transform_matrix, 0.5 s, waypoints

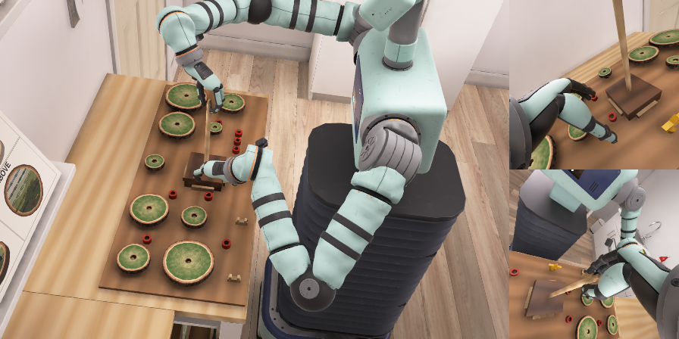R 456 28 261, 0 0 -100, -83 56 1, 20, tips 12 24 104, 20 57 105, 5 56 105. L 415 130 111, -3 -37 -93, -100 9 0, 76, tips 12 5 105, 18 -84 106, 4 -83 106. Base. Camera 347 1019 1083, -2 -69 -72, -99 -8 10
right matrix: -0.555 -0.832 -0.004 0.456 -0.832 0.555 0.003 0.028 0.000 0.005 -1.000 0.261; gripper: 0.020; thumb: 0.012 0.024 0.104; index: 0.020 0.057 0.105; middle: 0.005 0.056 0.105
left matrix: -0.088 -0.996 -0.034 0.415 -0.923 0.094 -0.374 0.130 0.375 -0.001 -0.927 0.111; gripper: 0.076; thumb: 0.012 0.005 0.105; index: 0.018 -0.084 0.106; middle: 0.004 -0.083 0.106
base: 0.000 0.000 0.000

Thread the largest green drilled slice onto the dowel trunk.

right matrix: 0.433 -0.901 -0.004 0.457 -0.901 -0.433 0.002 0.030 -0.003 0.003 -1.000 0.261; gripper: 0.021; thumb: 0.012 0.022 0.104; index: 0.020 0.056 0.105; middle: 0.006 0.057 0.105
left matrix: -0.080 -0.996 -0.039 0.414 -0.918 0.089 -0.386 0.130 0.388 0.005 -0.922 0.111; thumb: 0.013 0.005 0.105; middle: 0.004 -0.084 0.106
